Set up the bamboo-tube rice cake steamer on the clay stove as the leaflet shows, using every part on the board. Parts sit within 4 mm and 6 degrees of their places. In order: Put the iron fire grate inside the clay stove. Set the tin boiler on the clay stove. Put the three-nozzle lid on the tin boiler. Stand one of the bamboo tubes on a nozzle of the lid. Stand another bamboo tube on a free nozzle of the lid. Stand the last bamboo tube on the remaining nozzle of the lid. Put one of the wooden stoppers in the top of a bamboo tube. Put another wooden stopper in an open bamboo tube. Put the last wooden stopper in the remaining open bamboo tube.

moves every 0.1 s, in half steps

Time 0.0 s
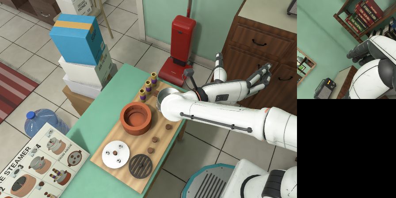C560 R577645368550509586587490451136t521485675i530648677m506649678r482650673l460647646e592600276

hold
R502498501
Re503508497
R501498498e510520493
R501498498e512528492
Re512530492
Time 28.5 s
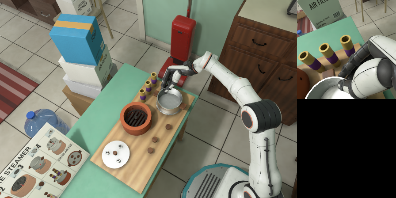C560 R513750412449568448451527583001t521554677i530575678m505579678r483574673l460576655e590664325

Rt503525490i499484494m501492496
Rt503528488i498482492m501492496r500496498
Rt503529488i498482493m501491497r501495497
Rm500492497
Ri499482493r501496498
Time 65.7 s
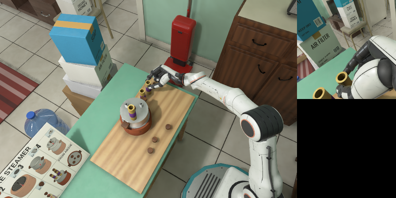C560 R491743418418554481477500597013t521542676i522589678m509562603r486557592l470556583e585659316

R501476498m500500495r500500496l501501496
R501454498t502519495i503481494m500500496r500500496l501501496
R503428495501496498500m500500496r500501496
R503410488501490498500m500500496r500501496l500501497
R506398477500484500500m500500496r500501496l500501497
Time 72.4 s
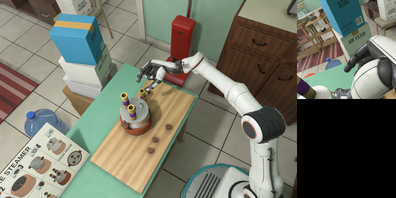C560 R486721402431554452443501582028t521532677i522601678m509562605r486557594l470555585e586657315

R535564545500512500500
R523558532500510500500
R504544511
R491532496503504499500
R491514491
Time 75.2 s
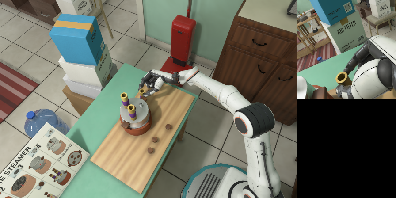C560 R482743404428555457448500586013t521542677i522590678m509562605r486557593l470555584e582663321

R501494498t502521494i502484494
R501476503499496502500i502484495m500500495r500500496l501501496
R504454506502492501500m500500495r500500496l501501496
R502430510502488501500r500500496
R497412507499486502500m500500496r500501496l500501497
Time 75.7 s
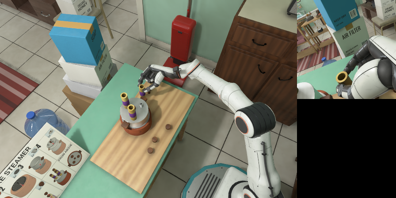C560 R482731405431554452443499582011t522543676i522590677m509562597r486557586l470556578e583663321

R484406497499490502500m500500496r500501496l500501497
R471410482
R463430470502504501500m500500496r499501496l500501497
R465450466500510500500
R484448468500514500500m500501497r499502498l500501498
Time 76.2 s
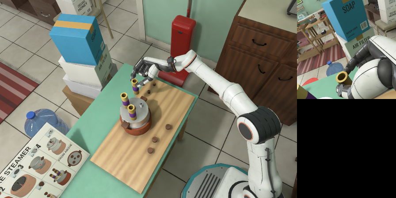C560 R474713400430554453444500583012t522543676i522590677m509562591r486558581l469558573e583658315

R506432468502514501500
R522426453503512499500m500502498r500502499l500501499
R526432433501512498500
R527456418498510499500r500502499
R527482413498510499500
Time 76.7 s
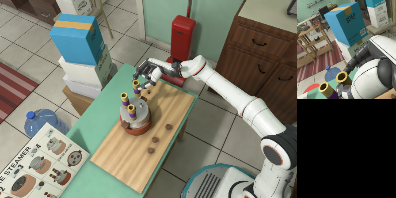C560 R480697384424554463456500590013t522543676i522590677m509564589r486561580l469559572e591646293

R523498427499506497500
R521500446499502497500
R513502473
hold
R501500498
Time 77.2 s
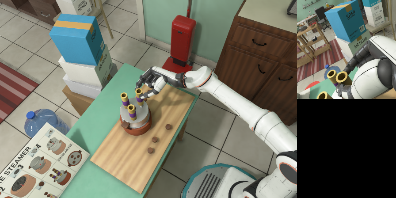C560 R483698375424554465458500591013t522543676i522590677m509564589r486561580l469559572e597643281

hold
hold
R503502499
R503506497
R503508497
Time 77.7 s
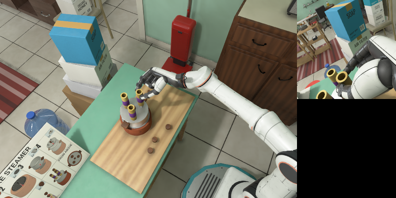C560 R483699374424554464458501591013t522543676i522590677m509564589r486561580l469559572e597643281

R503508499
R503510499
R503510499
R501510498
R501510498
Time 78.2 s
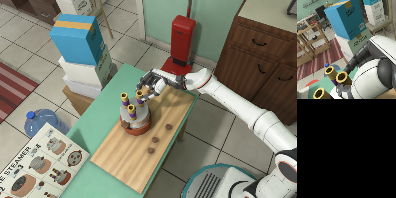C560 R483702374424554464458500591013t522543676i522590677m509564589r486561580l469559572e597643282

R501508498
R503508499
R503510499
R503510499
R501510498
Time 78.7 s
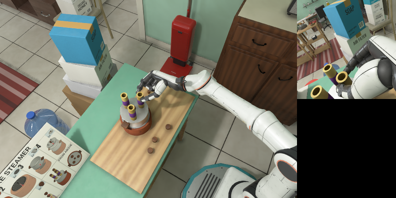C560 R483705374424554464458500591013t522543676i522590677m509564589r486561580l469559572e596643282

R501508498
R501504498
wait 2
R501500498t501510498i501492498
Rt501500500i500499500
Rt500499500i500501500
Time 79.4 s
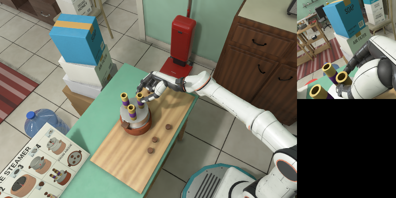C560 R483706374424554464458500591014t522543677i522591678m509564589r486561580l469559572e596643283

R503500499t500498500i500501500
Ri500502500
Rt500498500i500502500
R500498500t500492500i500508500m500498506r500497504l501497503
Rm500499508r500496505l501497505
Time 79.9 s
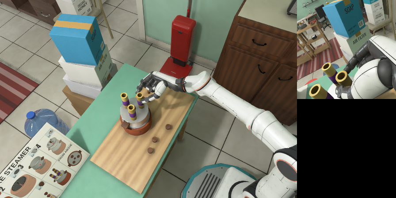C560 R483706374424554464458501591020t522538677i522595678m509563590r486560581l469559573e596643283

Rm500499508r500498509l501498508
Rm500500509r500499506l501499506
R503498499t500499500m500500508l501499504
Rm500499505r500500503l500500502
Rm500500503r500500503l500500503
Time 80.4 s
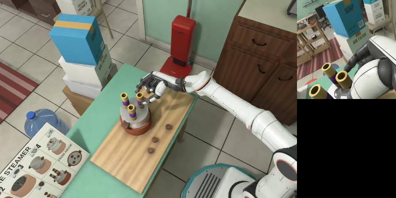C560 R483706374424554464458501591028t522533677i522601678m509562604r486557590l470555582e596643283

Rr500500503
Rr500500503l501500502
hold
R509492504
R522478510
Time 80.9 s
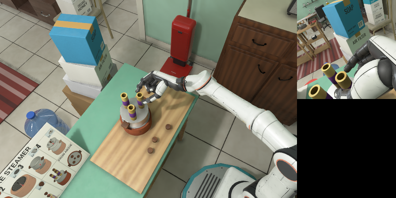C560 R484705375424554464458501591028t522532677i522601678m509562605r486557594l470556585e596643283

R535476510
R547488504501500498500
R553518494503500495500
R559548481503500493500
R559574472504500491500
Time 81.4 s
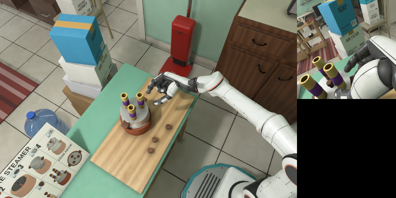C560 R498710374426558466459500591028t522532677i522601678m509562605r486557594l470556585e600642278

R554582468506498487500
R555586466507498485500i499500500
R553586465507498485500
R553588465505498485500
R550586468505498485500
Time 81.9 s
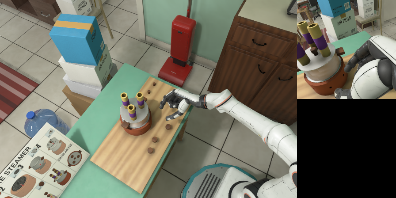C560 R513734365434569470458500591028t522532677i521601678m509562605r486557594l470556585e603642272

R546584471506500487500
R538576475505500489500
R523564480502498492500
R504548486501498494500
R496530494
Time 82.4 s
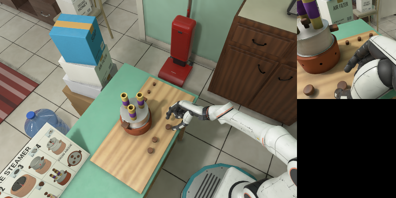C560 R520752360439574471458500591028t522532677i521601678m509562605r486557594l470556585e602642274

R497512497
hold
hold
hold
R496514500
R493526501
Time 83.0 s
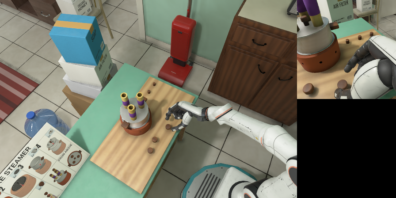C560 R519754360440574471458500591028t522532677i521601678m509562605r486557594l470556585e601642276

R492532498
R493530497501500503500t500503500i500498500
R493526497t500505500i500496500
R495518497i500495500
R498508499t500504500i500495500
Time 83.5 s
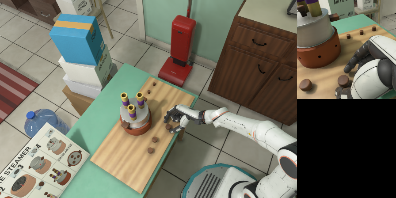C560 R517762359439574471457500590022t522537677i521598678m509562605r486557594l470556585e599643283

R501502498t500504500i500495500
Ri500495500
Rt499504500i500495500
Rt499504500i500495500
Rt499504500i500495500
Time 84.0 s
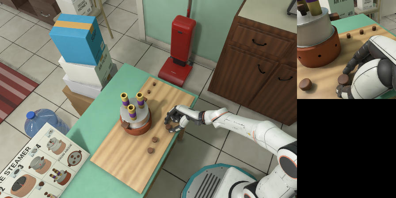C560 R517762359439574471457500591013t521542677i522591678m509562605r486557594l470556585e598643283

Rt500504500i500495500
Rt500504499i500496499r500500499
Rt501508497i501492497m500500496r500500496l500500497
Rt501512496i502488496l501500496
R500500500m500500495r500500496
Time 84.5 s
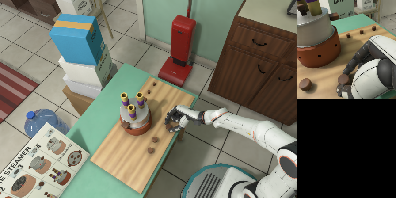C560 R517762359439574471457500591010t521544676i522588678m509562602r486557590l470556581e598643283

Rt501512497m500500495r500500496l501501496
R500500500r500500496
Rm500500496r500501496l500501497
Rm500500496r500501496l500501497
hold
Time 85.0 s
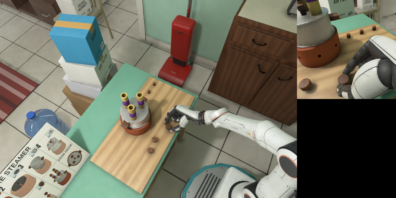C560 R517762359439574471457500591010t521544676i522588678m510563595r486558584l470557576e598643283

R502490501m500500496r499501496l500501497
R507472503m500500496l500501497
R506448505
R500426504m499501497r500502498l500501498
R488410503501498498500
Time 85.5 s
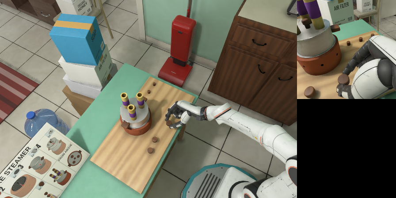C560 R517749360439574472458500591011t521544676i522588678m509563590r486559580l469559572e601642276

R475400502501496498500
R467396500500496500500
R465400499500496500500
R463400499500494500500
R463400499
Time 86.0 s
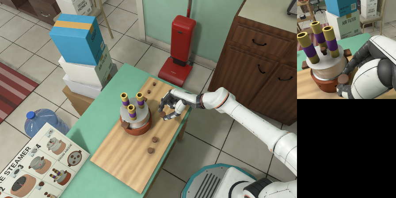C560 R508722360441575470454500589011t521544676i522588678m509564589r486560580l469559572e606642265

R461398500499496502500
R461400498499494502500
R454404499499494502500
R444410496500496500500
R431426497500496500500
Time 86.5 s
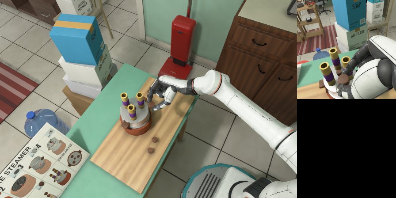C560 R495696359442575467451500587011t521544676i522588678m509564589r486560580l469559572e606642265

R415446494499496502500
R409472496499496502500
R418494496
R438508496
R464520497500500504500
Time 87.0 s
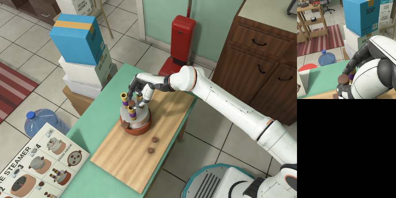C560 R474692358444575465448501586011t521544676i522588678m509564589r486560580l469559572e598642275

R486520498
hold
hold
hold
R502500501
hold
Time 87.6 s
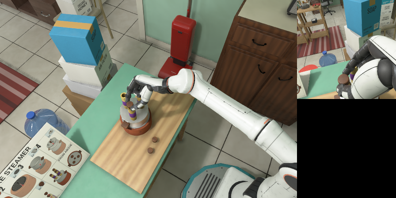C560 R473695358442574465449500586011t521544676i522588678m509564589r486560580l469559572e597642276

R502500501
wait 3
R502500501
R502504501
R503508499
R503508499
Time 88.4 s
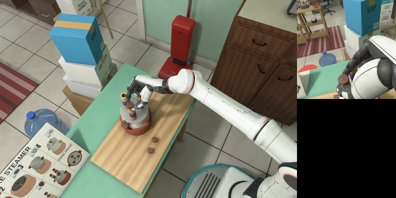C560 R473696359442574465449500586011t521544676i522588678m509564589r486560580l469559572e597642276

R503508499
R503508499
R501508498
R501508498
R503508499
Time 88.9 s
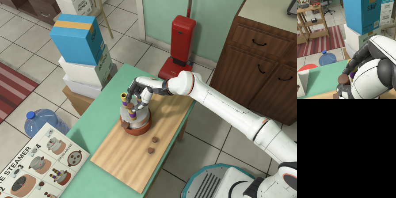C560 R473698359442574465449500586011t521544676i522588678m509564589r486560580l469559572e597642276

R502508501
R502506501
hold
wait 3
R501498498
R502498496
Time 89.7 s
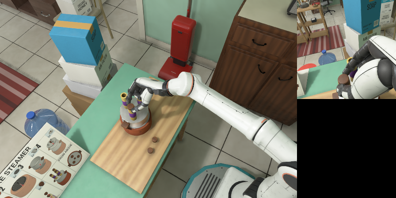C560 R473700359442574465449500586011t521544676i522588678m509564589r486560580l469559572e597642277

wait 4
Rt501506499i501494499
Rt500501500i500499500
R503500499t500499500i500501500
Rt500498500i500501500
Rt500498500i500502500
Rt500497500i500503500
